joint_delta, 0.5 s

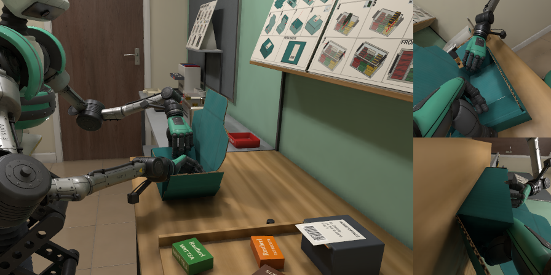R joints 30 54 -50 113 39 -17 -51, 528 -108 32, 82 5 -57, 1 100 10, 0, tips 12 41 122, 19 53 125, 4 53 125, -13 55 122, -30 50 109. L joints 39 26 -27 96 70 -85 -48, 493 83 59, -2 -9 -100, -14 99 -8, 31, tips 15 4 124, 20 -41 118, 5 -44 116, -12 -44 114, -23 -47 103. Torso joints 216. Base. Camera 312 -1041 459, 24 93 -28, 97 -24 3

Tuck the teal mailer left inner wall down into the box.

R500494491483500511494500t506524489i500483492m500492496r501496498l504500500 L498489488482490515493488t501492501i501497500m499498501r501500498l500500500 B500500500
